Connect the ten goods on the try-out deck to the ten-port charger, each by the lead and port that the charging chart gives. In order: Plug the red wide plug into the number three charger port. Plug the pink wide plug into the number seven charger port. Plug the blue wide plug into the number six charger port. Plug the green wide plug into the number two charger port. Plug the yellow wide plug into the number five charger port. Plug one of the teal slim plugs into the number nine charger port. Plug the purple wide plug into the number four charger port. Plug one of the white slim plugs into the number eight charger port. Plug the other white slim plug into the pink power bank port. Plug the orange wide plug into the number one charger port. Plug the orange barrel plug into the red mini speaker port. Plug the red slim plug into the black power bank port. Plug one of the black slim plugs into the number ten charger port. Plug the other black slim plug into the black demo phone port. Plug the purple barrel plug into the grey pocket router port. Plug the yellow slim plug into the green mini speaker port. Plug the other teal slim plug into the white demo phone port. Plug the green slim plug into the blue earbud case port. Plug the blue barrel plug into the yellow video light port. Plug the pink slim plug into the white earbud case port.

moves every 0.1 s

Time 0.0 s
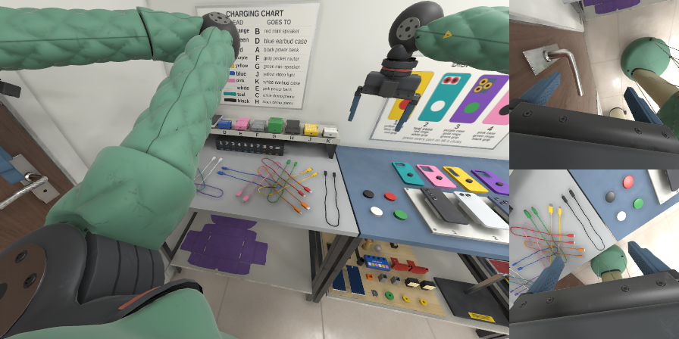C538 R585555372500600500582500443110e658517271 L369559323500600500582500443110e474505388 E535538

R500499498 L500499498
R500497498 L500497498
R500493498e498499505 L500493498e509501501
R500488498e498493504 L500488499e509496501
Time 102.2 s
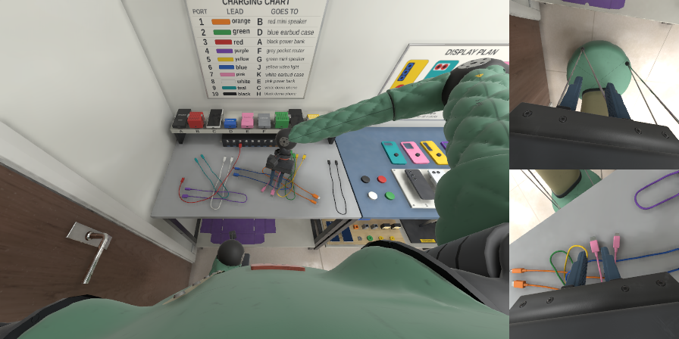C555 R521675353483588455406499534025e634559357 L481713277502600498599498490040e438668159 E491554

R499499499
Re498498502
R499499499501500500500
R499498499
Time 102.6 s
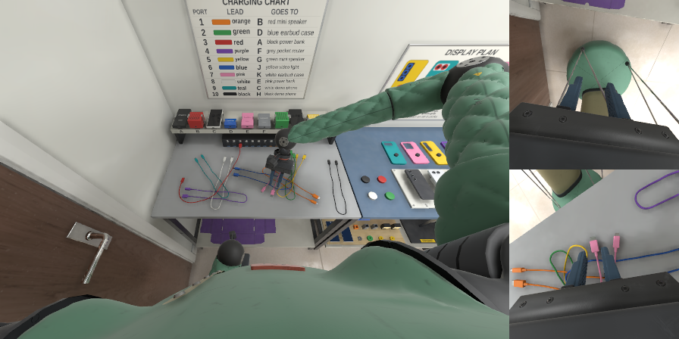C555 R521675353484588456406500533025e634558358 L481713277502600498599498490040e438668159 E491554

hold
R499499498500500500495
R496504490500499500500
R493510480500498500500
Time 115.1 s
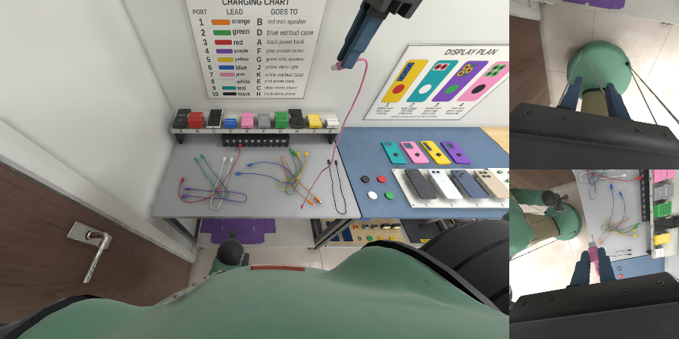C554 R540538337483598501500499600015e669497303 L481713278502600498600498490040e438668160 E491554

R498499489e503502497
hold
hold
hold
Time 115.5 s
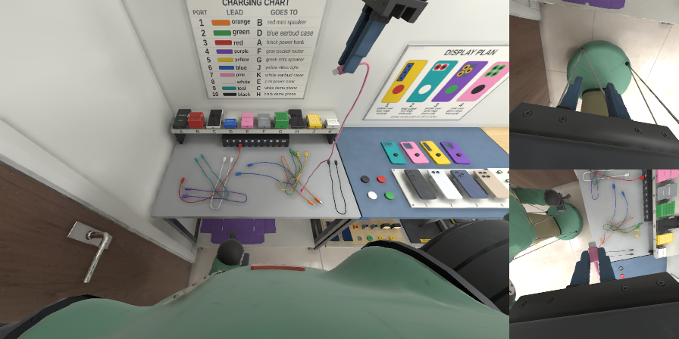C554 R540538334483598500499500600015e669497303 L481713278502600498600498490040e438668160 E491554

hold
hold
hold
hold
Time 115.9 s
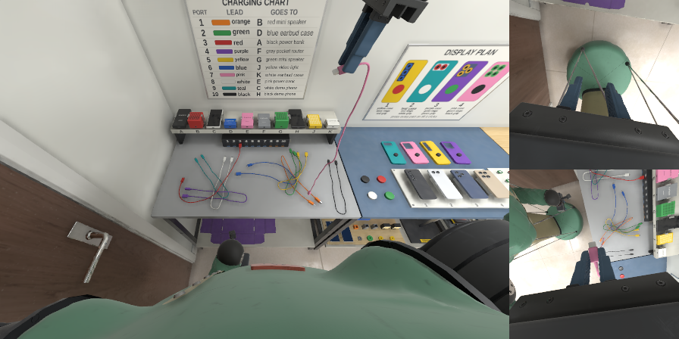C554 R540538334483598500499500600015e669497303 L481713278502600498600498490040e438668160 E491554

hold
hold
hold
hold
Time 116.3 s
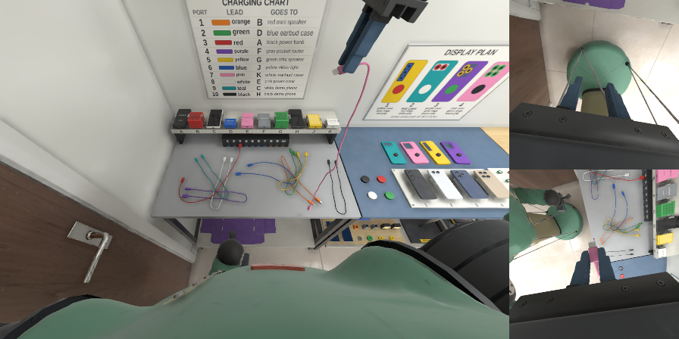C554 R540538334483598500499500600015e669497303 L481713278502600498600498490040e438668160 E491554

hold
hold
hold
hold
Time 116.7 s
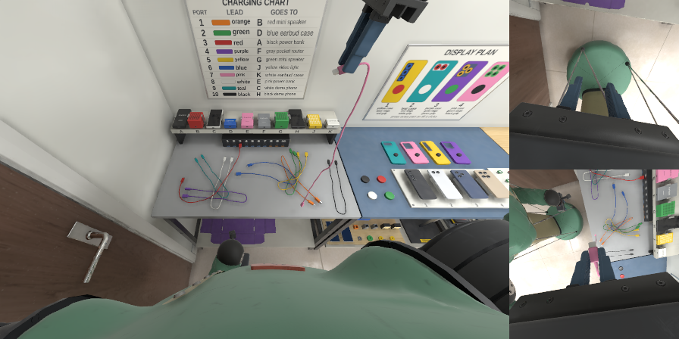C554 R540538334483598500499500600015e669497303 L481713278502600498600498490040e438668160 E491554

hold
hold
hold
hold
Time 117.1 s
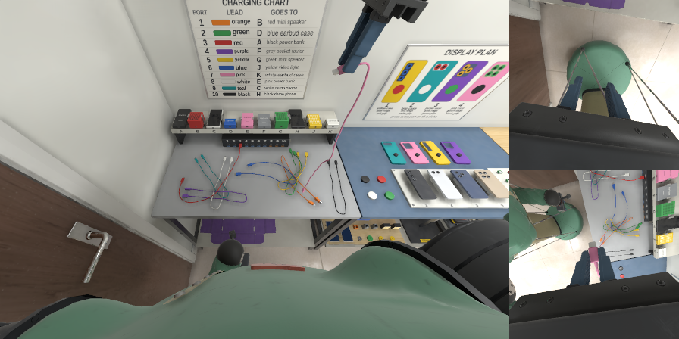C554 R540538334483598500499500600015e669497303 L481713278502600498600498490040e438668160 E491554

hold
hold
hold
hold
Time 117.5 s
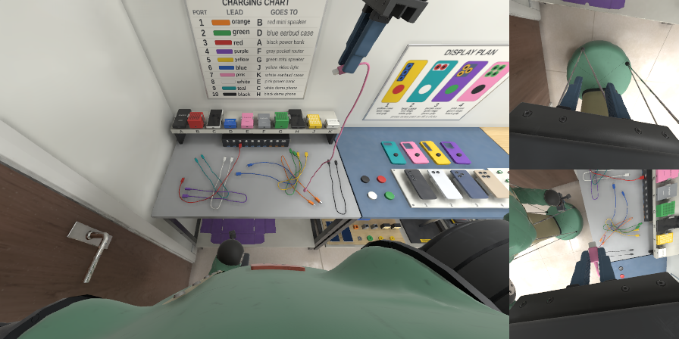C554 R540538334483598500499500600015e669497303 L481713278502600498600498490040e438668160 E491554

hold
hold
hold
hold
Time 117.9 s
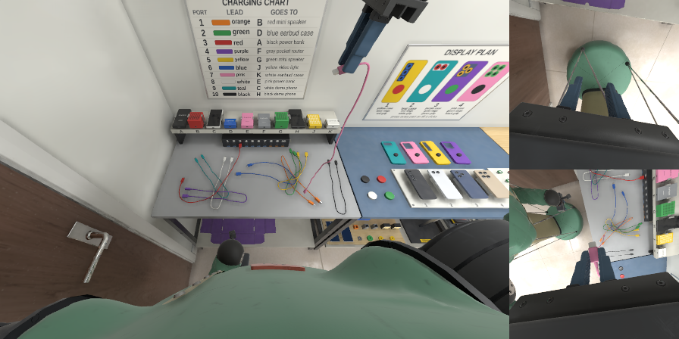C554 R540538334483598500499500600015e669497303 L481713278502600498600498490040e438668160 E491554

hold
hold
hold
hold
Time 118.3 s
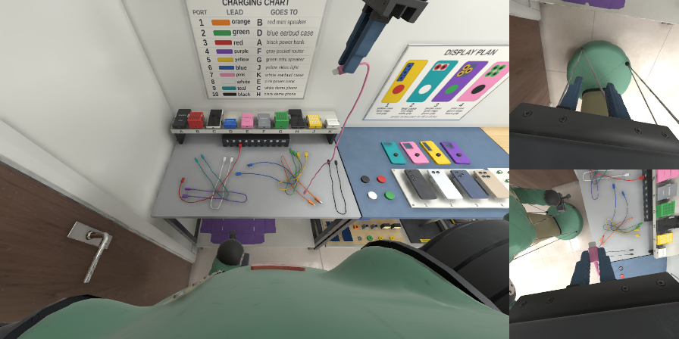C554 R540538334483598500499500600015e669497303 L481713278502600498600498490040e438668160 E491554

hold
hold
hold
hold
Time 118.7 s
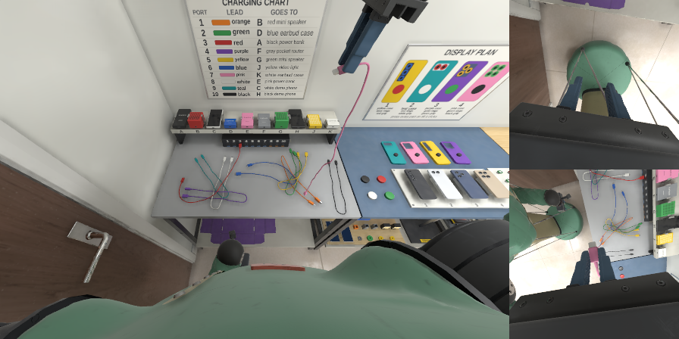C554 R540538334483598500499500600015e669497303 L481713278502600498600498490040e438668160 E491554

hold
hold
hold
hold
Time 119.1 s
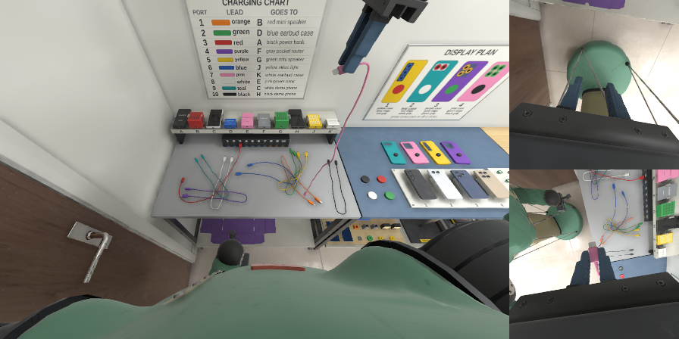C554 R540538334483598500499500600015e669497303 L481713278502600498600498490040e438668160 E491554

hold
hold
hold
hold
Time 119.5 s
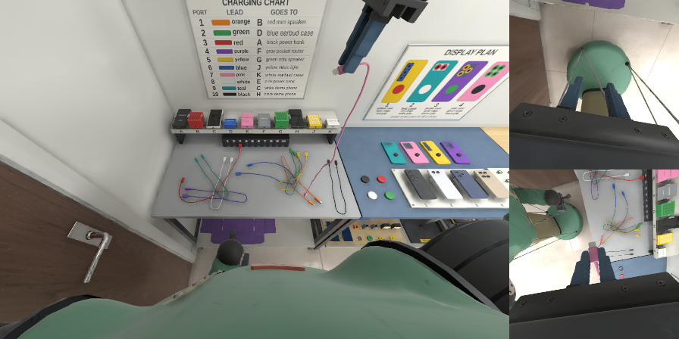C554 R540538334483598500499500600015e669497303 L481713278502600498600498490040e438668160 E491554

hold
hold
hold
hold
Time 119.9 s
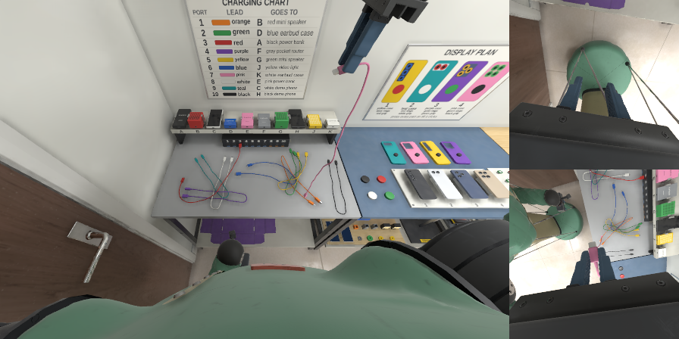C554 R540538334483598500499500600015e669497303 L481713278502600498600498490040e438668160 E491554

hold
hold
hold
hold
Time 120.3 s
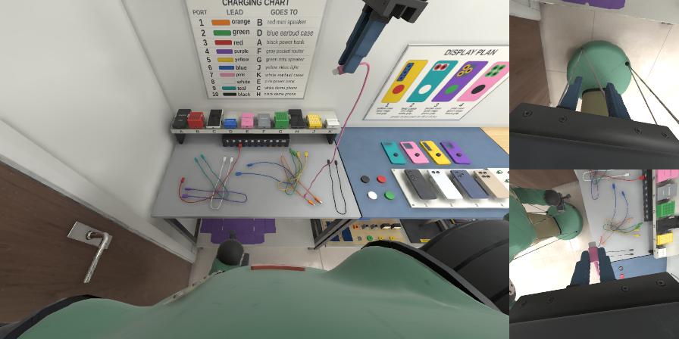C554 R540538334483598500499500600015e669497303 L481713278502600498600498490040e438668160 E491554

hold
hold
hold
hold
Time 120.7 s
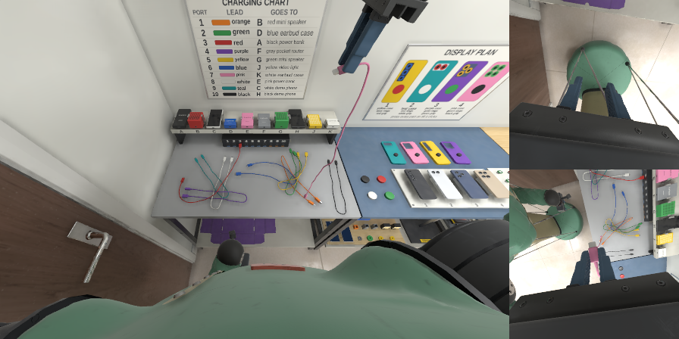C554 R540538334483598500499500600015e669497303 L481713278502600498600498490040e438668160 E491554

hold
hold
hold
hold
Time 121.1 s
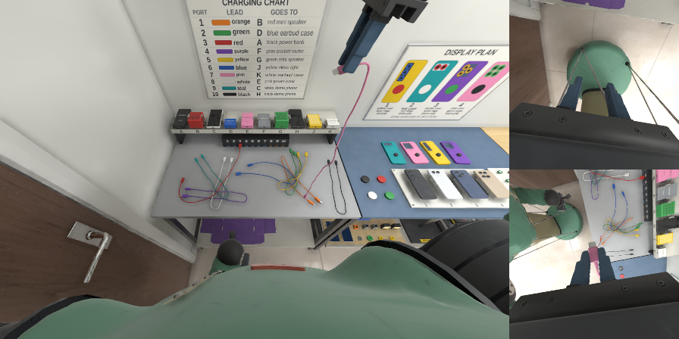C554 R540538334483598500499500600015e669497303 L481713278502600498600498490040e438668160 E491554

hold
hold
hold
hold
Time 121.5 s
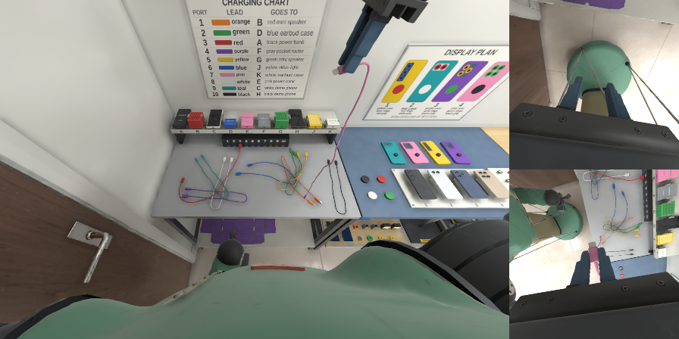C554 R540538334483598500499500600015e669497303 L481713278502600498600498490040e438668160 E491554

hold
hold
hold
hold
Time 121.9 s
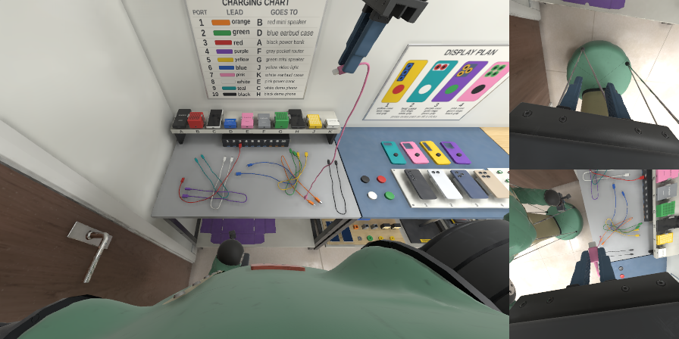C554 R540538334483598500499500600015e669497303 L481713278502600498600498490040e438668160 E491554

R488512497
R477527497
R468536497500502500500e479487524
R463537498500504500500e473482528
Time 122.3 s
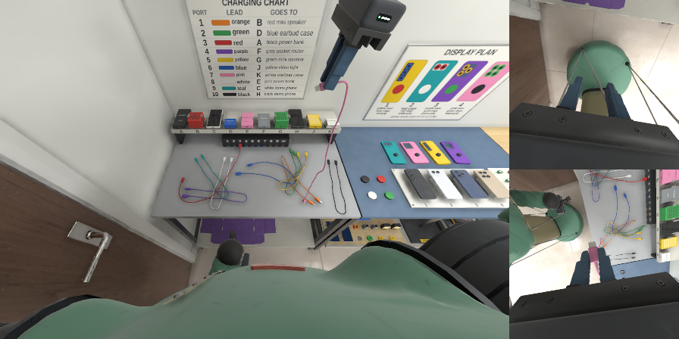C554 R532548334483599500501500600015e663493310 L481713278502600498600498490040e438668161 E491554

R458536497500506500500e466478533
R457535497500508501500e460479536
R458534499501510501500e456479536
R458535503501513501500e451479537
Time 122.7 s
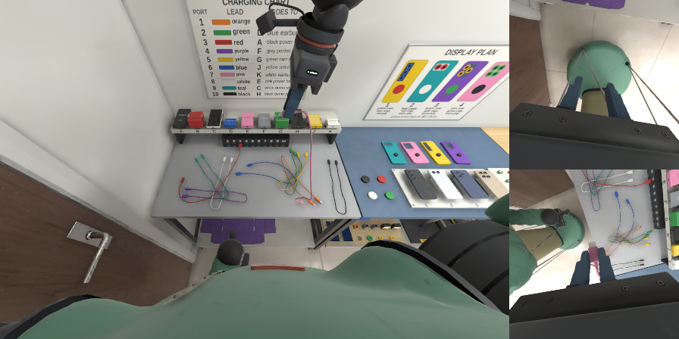C554 R515564333484599502512500599015e646482324 L481713278502600498599498490040e438668160 E491554

R460536509500519501500e448481535
R463537515500526501500e446483533
R467538520501532502500e445484530
R471537524502535502500e446488527
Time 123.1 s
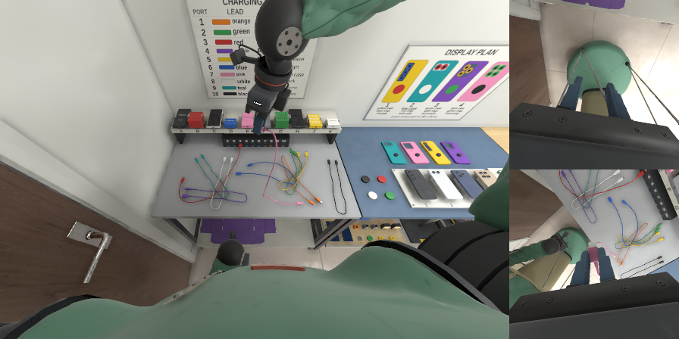C554 R500580339484598508546500589015e622473338 L481713277502600498599498490040e439668160 E491554

R476538528503536502500e450497528
R482539530503536503500e464519533
R489540534504534503500e474528533
R497540535505531503500e480530529
